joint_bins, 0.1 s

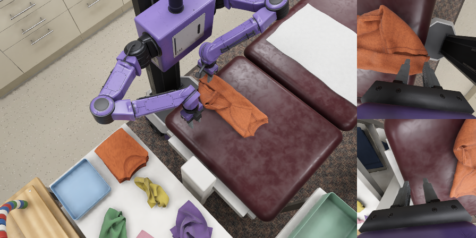R joints 103 71 74 136 -70 -96 95, 399 -223 872, 18 0 -98, 0 100 0, 35. L joints 108 18 70 134 70 81 2, 250 10 837, 0 0 -100, -100 -3 0, 35. Torso joints 676. Base. Camera 730 -573 2024, -31 24 -92, 68 73 -4

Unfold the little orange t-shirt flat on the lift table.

128 127 128 128 128 128 129 94 133 137 131 128 134 133 125 94 128 128 128 128
